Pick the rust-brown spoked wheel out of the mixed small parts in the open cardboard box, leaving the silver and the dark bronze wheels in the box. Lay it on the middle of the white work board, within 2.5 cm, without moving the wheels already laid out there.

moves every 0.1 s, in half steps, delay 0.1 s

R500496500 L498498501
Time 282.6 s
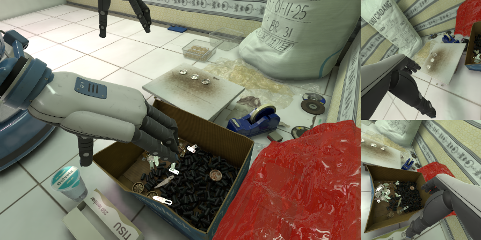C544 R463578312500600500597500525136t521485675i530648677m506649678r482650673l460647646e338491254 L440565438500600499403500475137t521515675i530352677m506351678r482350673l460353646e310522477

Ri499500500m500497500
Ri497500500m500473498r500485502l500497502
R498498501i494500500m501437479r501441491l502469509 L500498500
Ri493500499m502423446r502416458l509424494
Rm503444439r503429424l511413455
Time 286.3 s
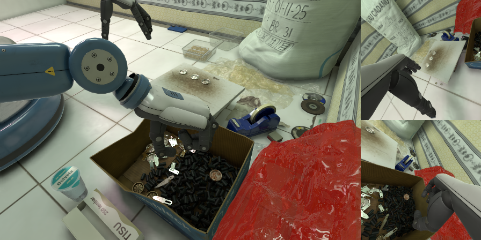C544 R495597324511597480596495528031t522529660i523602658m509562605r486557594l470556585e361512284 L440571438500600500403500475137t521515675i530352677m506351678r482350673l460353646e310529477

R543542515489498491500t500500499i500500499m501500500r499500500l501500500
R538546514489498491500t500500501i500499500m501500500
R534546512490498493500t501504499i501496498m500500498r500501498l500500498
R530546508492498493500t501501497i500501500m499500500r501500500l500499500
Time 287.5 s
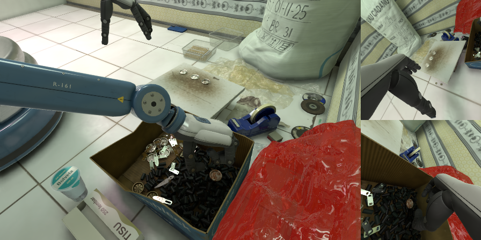C544 R513622328518594470595491530029t523532656i523602657m508562605r486557594l469555585e380513312 L440571438500600500403500475137t521515675i530352677m506351678r482350673l460353646e310529477

R502508499
hold
R499498498
hold
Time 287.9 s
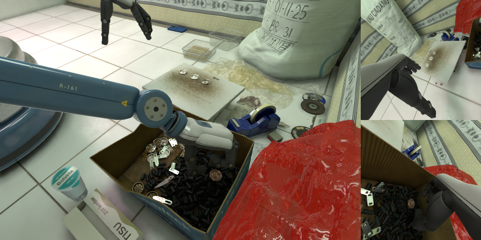C544 R513624328518594470595491530029t523532656i523602657m508562605r486557594l469555585e382512314 L440571438500600500403500475137t521515675i530352677m506351678r482350673l460353646e310529477

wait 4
R500494500
R498492501
hold
hold
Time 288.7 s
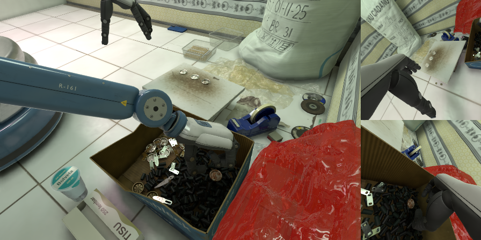C544 R513624328518594470595491530029t523532656i523602657m508562605r486557594l469555585e381513314 L440571438500600500403500475137t521515675i530352677m506351678r482350673l460353646e310529477

hold
R504510502497496500500
R505526504496492501500
R506538505494490499500
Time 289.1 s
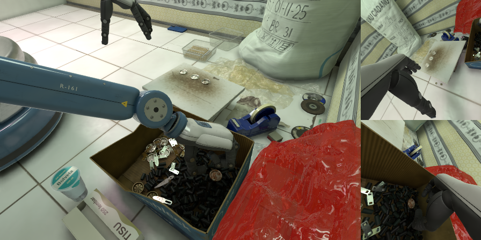C544 R514626328519593469594491532029t523532656i523602657m508562605r486557594l469555585e382512315 L440571438500600500403500475137t521515675i530352677m506351678r482350673l460353646e310529477

R505536504496492498500
R502530503496494498500
R500522500
R499514498
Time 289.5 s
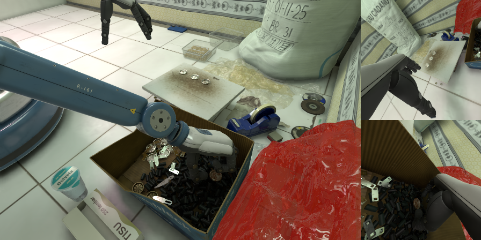C544 R515633328521592468593492537029t523532656i523602657m508562605r486557594l469555585e391508324 L440571438500600500403500475137t521515675i530352677m506351678r482350673l460353646e310529477

R495508504
R492502506501500502500
R488502504e508494511
Re502498503
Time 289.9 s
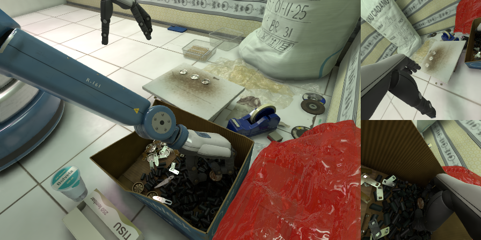C544 R515636329521592468593492537029t523532656i523602657m508562605r486557594l469555585e398503332 L440571438500600500403500475137t521515675i530352677m506351678r482350673l460353646e310529477

R492496499
Re500500500
R496494498t500501499i500498499
Rt501504499i501495499e504496502
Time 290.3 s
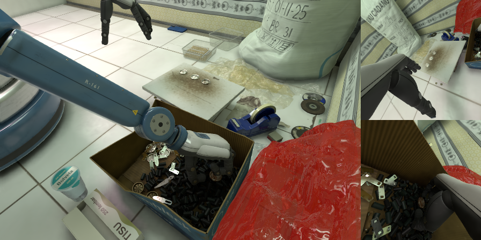C544 R514637328521592468593492537029t523532656i523602657m508562605r486557594l469555585e397503332 L440571438500600500403500475137t521515675i530352677m506351678r482350673l460353646e310529477

Re503498500
Rt501504500i501495500e500498500
Rt500505500i500495500e501498502
Ri500495500
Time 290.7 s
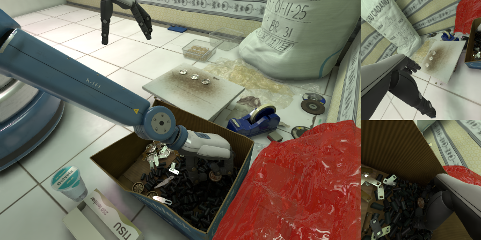C544 R514637328521592468593492537022t524536655i524596656m508562605r486557594l469555585e398503332 L440571438500600500403500475137t521515675i530352677m506351678r482350673l460353646e310529477

Ri500495500
Rt501502500i501495500
Rt501502500i501495500
Rt500501499i500497499m500500499r500500499
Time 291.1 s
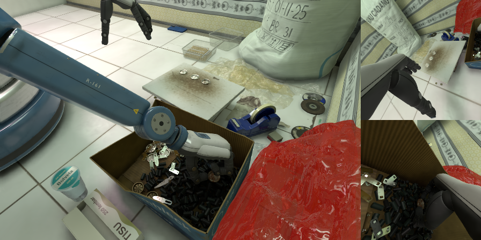C544 R514637328521592468593492537017t524539655i525592657m509562605r486557594l469555585e398503332 L440571438500600500403500475137t521515675i530352677m506351678r482350673l460353646e310529477

Rt500505498i501495497m500500496r500500496l501501496
Rt500508496i501492495m500500495
R499490496499500498500i501492496m500500495r500500496
R507478485498502497500t501510497i501490497m500500495r500500496l501501496
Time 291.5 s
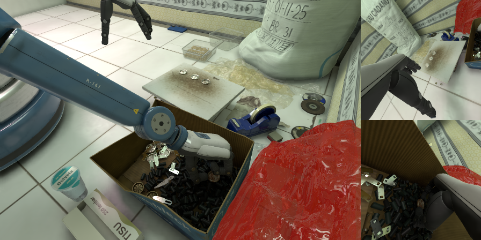C544 R514637328521592468593492537017t524539655i525592656m509562601r486557590l470556581e398503332 L440571438500600500403500475137t521515675i530352677m506351678r482350673l460353646e310529477

R501474492m500500496r500500496
R494468505502500499500m500500496r500500496l501501497e450532432
R487462512503498500500i502490496m501500496r500501496l500501497e451526427
R488446504t501510496m501500496r500501496l500501497e452520421
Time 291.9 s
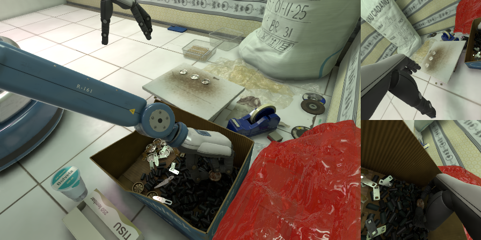C544 R514632328521592467593491536017t524539655i524591657m509562596r486557586l470557577e390508324 L440571438500600500403500475137t521515675i530352677m506351678r482350673l460353646e310529477

R486436505m500500496r499501496l500501497e453518428
R485434503m500501496r499501497l500501497e460512435
R485440503e469506448 L500498500
R491460501m500502498r500502498e485500469
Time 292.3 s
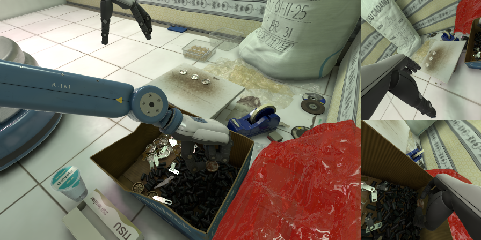C544 R511621329521592468593491537017t524539655i525591657m509562590r486558581l469559573e380512309 L440571438500600499403500475137t521515675i530352677m506351678r482350673l460353646e310529477

R497480500
hold
R502496499r499502499
hold
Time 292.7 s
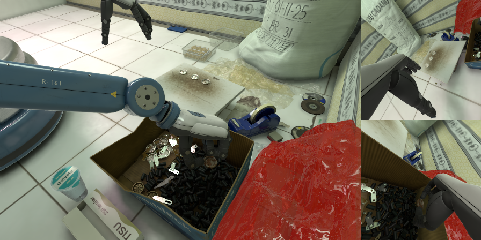C544 R510618329521592468593492536018t524539655i525591657m509564589r486560580l469559573e377512304 L440571438500600500403500475137t521515675i530352677m506351678r482350673l460353646e310529477

hold
hold
hold
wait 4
R494474502
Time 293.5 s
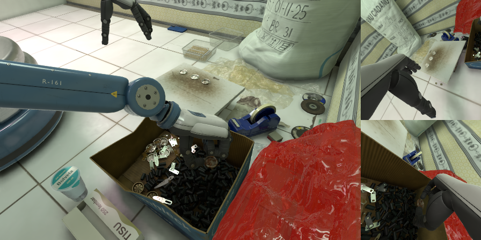C544 R510618329521592468593491536018t524539655i525591657m509564589r485561580l469559572e377512304 L440571438500600500403500475137t521515675i530352677m506351678r482350673l460353646e310529477

R488450504
R484426512
R481418529498498501500
R480420554498494501500
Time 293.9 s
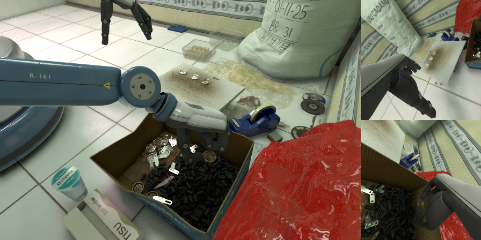C544 R508610330521592468593491536018t524539655i525591657m509564589r485561580l469559572e374513299 L440571438500600500403500475137t521515675i530352677m506351678r482350673l460353646e310529477

R482434580498490501500
R488460598500486503500
R493480609498486504500
R494494611498486504500
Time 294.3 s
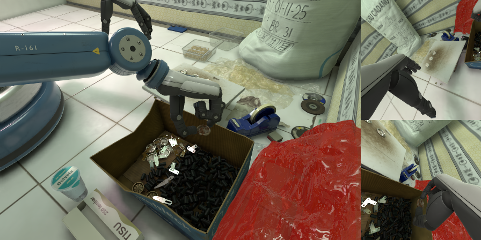C544 R505597344523592469590492542018t524539655i525591657m509564589r485561580l469559572e372513297 L440571438500600500403500475137t521515675i530352677m506351678r482350673l460353646e310529477

R493498616500486503500e524506557
R493500612500486500500e524504557
R494500614500486500500
R494500614500488500500
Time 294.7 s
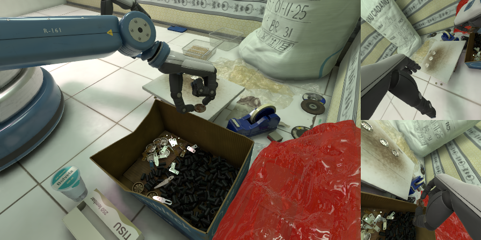C544 R504597366524592470586494551018t524539655i525591657m509564589r485561580l469559572e376514308 L440571438500600500403500475137t521515675i530352677m506351678r482350673l460353646e310529477

R495498612501488502500
R494502611500486503500
R496504610498486501500
R493510609500486500500
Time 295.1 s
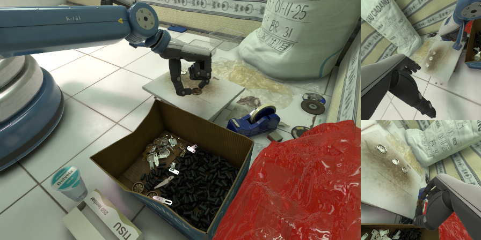C544 R503598389526592472581495558018t524539655i525591657m509564589r485561580l469559572e380514321 L440571438500600500403500475137t521515675i530352677m506351678r482350673l460353646e310529477

R492520605500486500500
R493530589500486500500
R495536575500488500500
R496540552503488500500
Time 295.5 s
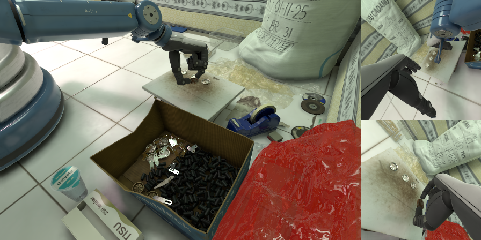C544 R503602410528592473575497566018t524539655i525591657m509564589r485561580l469559572e384513337 L440571438500600500403500475137t521515675i530352677m506351678r482350673l460353646e310529477

R496538538503488500500
R497532520502490499500
R497522512502492499500
R500510503
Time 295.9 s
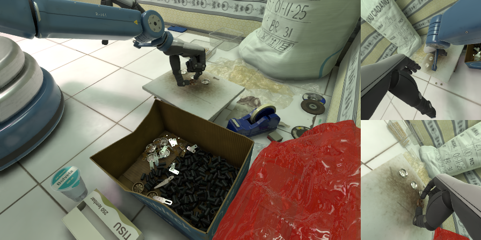C544 R502610419529593475570497571018t524539655i525591657m509564589r485561580l469559572e387510346 L440571438500600500403500475137t521515675i530352677m506351678r482350673l460353646e310529477

hold
hold
hold
hold
hold
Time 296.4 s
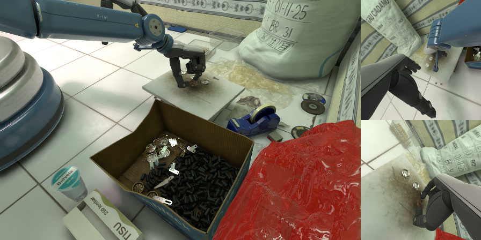C544 R502612419530593476569497573018t524539655i525591657m509564589r485561580l469559572e388510347 L440571438500600499403500475137t521515675i530352677m506351678r482350673l460353646e310529477

R499498498
hold
R497500500
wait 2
R500496500
hold
R500498500
R500504500
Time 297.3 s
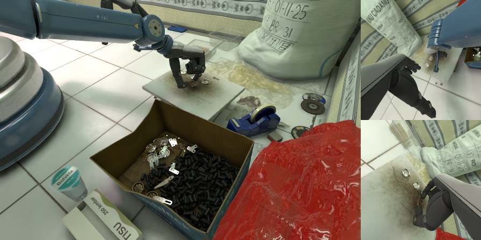C544 R502612419530593476569497573018t524539655i525591657m509564589r485561580l469559572e387510347 L440571438500600500403500475137t521515675i530352677m506351678r482350673l460353646e310529477

R500508500
R500510500
R497510500
R497508500500500500500
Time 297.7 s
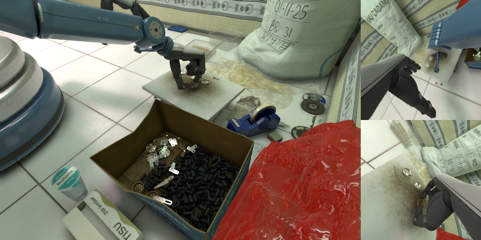C544 R502614419529593476569497573018t524539655i525591657m509564589r485561580l469559572e388510348 L440571438500600500403500475137t521515675i530352677m506351678r482350673l460353646e310529477

R498508501
R500508500
R499510498
R499496498t502510497i502490495
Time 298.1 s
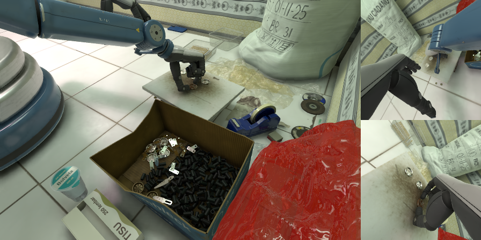C544 R502616419529593476569497573018t524538655i525591657m509564589r485561580l469559572e388509350 L440571438500600500403500475137t521515675i530352677m506351678r482350673l460353646e310529477

hold
hold
hold
hold
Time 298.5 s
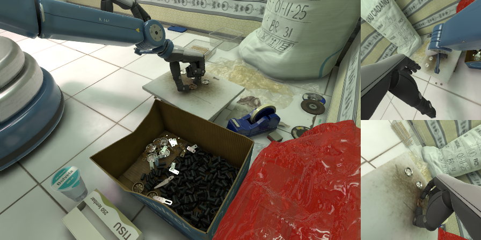C544 R502616419529593476569497573018t524538655i525591657m509564589r485561580l469559572e388509350 L440571438500600499403500475137t521515675i530352677m506351678r482350673l460353646e310529477

hold
Rt500506498i500494497
Rt500501500i500499500
Rt500499500i500501500
R499498498
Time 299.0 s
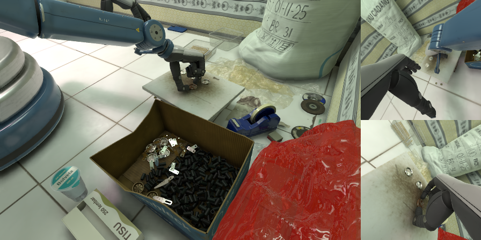C544 R502616419529593476569497573018t525538655i525591657m509564589r485561580l469559572e388509350 L440571438500600499403500475137t521515675i530352677m506351678r482350673l460353646e310529477

Rt500498500i500502500
Rt500498500i500502500
Rt500494501i500504500
Rt499491501i499508499m500498507r500500504l500500504
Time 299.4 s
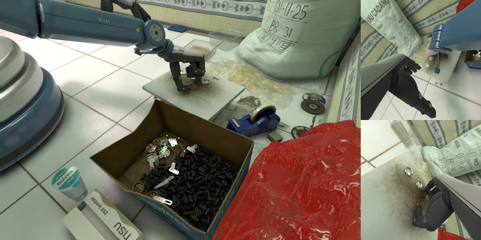C544 R502616419529593476569497573021t524537655i525593657m509564589r485561580l469559572e388509350 L440571438500600499403500475137t521515675i530352677m506351678r482350673l460353646e310529477

Ri499507500m500497510r500499506l500499505
Rt499494500i499504500m500499512r501495507l501497508
Rt499497500i499501500m500500509r500497507l501498505
Rt499499500m500501506r500500505l500500504
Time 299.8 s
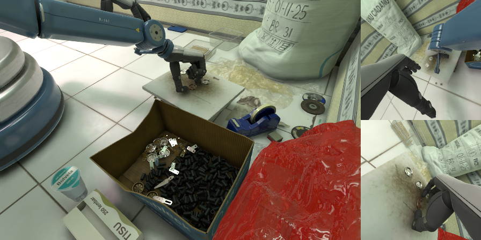C544 R502616419529593476569497573031t523529655i524600656m509562600r486558587l469557579e388509350 L440571438500600499403500475137t521515675i530352677m506351678r482350673l460353646e310529477

R500492500r500501505l500500502
R500482500t500501501r500500503l500500502
R500466500t499499507i499503505m500500501
R496448498t497496513i499504509r500499502l501499502
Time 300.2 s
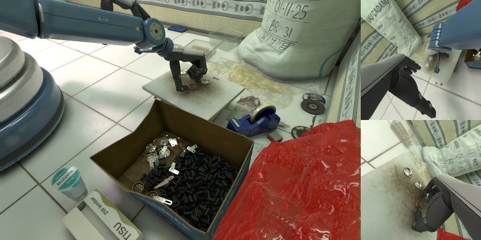C544 R502614419529593476569497572031t522529656i523600656m509562605r486558592l469557582e388510349 L440571438500600499403500475137t521515675i530352677m506351678r482350673l460353646e310529477

R488432497t498494515i498508514
R475420489t498498508
R460418482t500498503
R447428475t499497501
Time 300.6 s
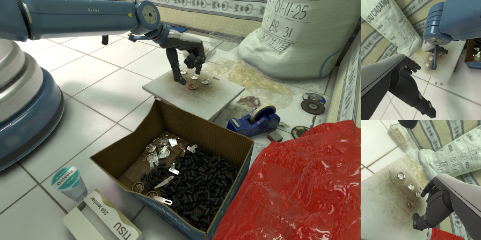C544 R498601418530592476569496573041t520524671i521609671m509562605r486557594l470556584e385513339 L440571438500600499403499475137t521515675i530352677m506351678r482350673l460353646e310529477

R443442472t501499500
R447454475t501501499
R457462479
R467470485
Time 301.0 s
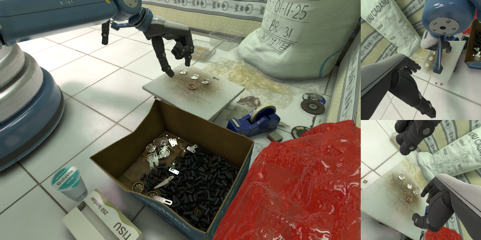C544 R488589413530592477569496573041t521523671i521609671m509562605r486557594l470556584e377517325 L440571438500600499403499475137t521515675i530352677m506351678r482350673l460353646e310529477

R476480488
R486488495
hold
hold
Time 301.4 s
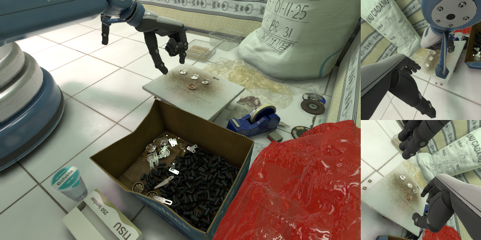C544 R484586411530593477569496573041t521524670i521609671m509562605r486557594l470556584e374518320 L440571438500600499403500475137t521515675i530352677m506351678r482350673l460353646e310529477

hold
R500498500
hold
hold
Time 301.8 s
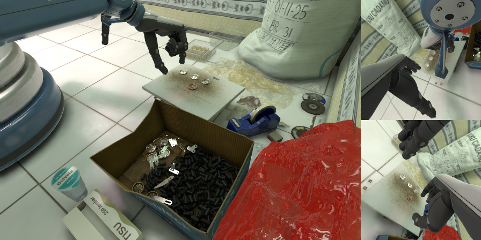C544 R484586411529593476569497573041t521524670i521609671m509562605r486557594l470556584e374518320 L440571438500600500403500475137t521515675i530352677m506351678r482350673l460353646e310529477

hold
hold
hold
hold
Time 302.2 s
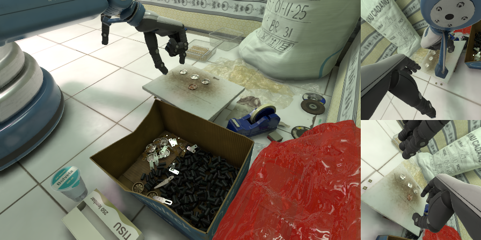C544 R484586411529593476569497573041t521524670i521609671m509562605r486557594l470556584e374518320 L440571438500600500403500475137t521515675i530352677m506351678r482350673l460353646e310529477

done
